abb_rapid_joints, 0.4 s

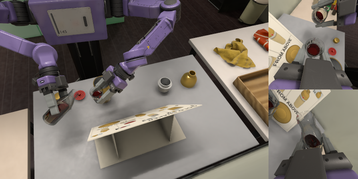R joints 129 30 57 113 -111 -62 50, 602 -61 181, 84 13 -53, 54 -42 73, 56. L joints 110 52 72 101 -34 -49 -30, 561 78 167, 23 -75 -62, -96 -28 -2, 48. Torso joints 655. Base. Camera 934 114 738, -54 16 -83, 22 97 4
T_ROB_R: MoveAbsJ [128.7,30.5,56.8,113.4,-110.8,-62.0,50.0], vmax, fine, tool0;
T_ROB_R: g_MoveTo 56.2;
T_ROB_L: MoveAbsJ [110.4,51.9,72.4,100.9,-34.3,-49.0,-29.6], vmax, fine, tool0;
T_ROB_L: g_MoveTo 47.7;
Set_torso [654.6];
Set_base [0.0,0.0,0.0];

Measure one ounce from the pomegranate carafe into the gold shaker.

T_ROB_R: MoveAbsJ [119.8,42.3,59.3,111.0,-120.5,-44.8,57.1], vmax, fine, tool0;
T_ROB_R: g_MoveTo 46.5;
T_ROB_L: MoveAbsJ [109.2,48.6,76.3,87.0,-18.1,-82.3,-43.2], vmax, fine, tool0;
T_ROB_L: g_MoveTo 37.8;
